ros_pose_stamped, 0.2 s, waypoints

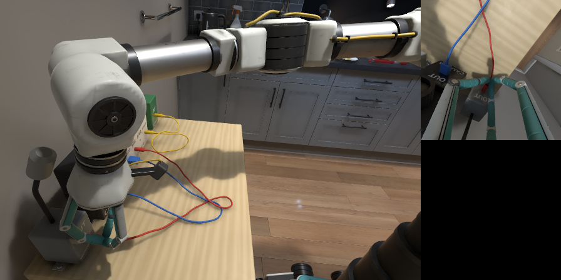R 684 144 52, 21 2 -98, -5 100 1, 0, tips 0 -10 199, 3 1 199, -2 3 196. Camera 481 338 445, 9 -81 -58, -99 -15 6
pose: {position: {x: 0.6845, y: 0.1444, z: 0.0523}, orientation: {x: -0.024, y: 0.994, z: 0.006, w: 0.105}}
gripper: {position: 0.0000}
thumb: {thumb_x: 0.0000, thumb_y: -0.0098, thumb_z: 0.1985}
index: {index_x: 0.0027, index_y: 0.0009, index_z: 0.1994}
middle: {middle_x: -0.0017, middle_y: 0.0028, middle_z: 0.1955}

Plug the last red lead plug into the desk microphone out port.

pose: {position: {x: 0.6950, y: 0.1428, z: 0.0522}, orientation: {x: -0.023, y: 0.994, z: 0.006, w: 0.110}}
gripper: {position: 0.0483}
thumb: {thumb_x: 0.0000, thumb_y: 0.0196, thumb_z: 0.1850}
index: {index_x: -0.0359, index_y: -0.0207, index_z: 0.1742}
middle: {middle_x: 0.0270, middle_y: -0.0152, middle_z: 0.1785}
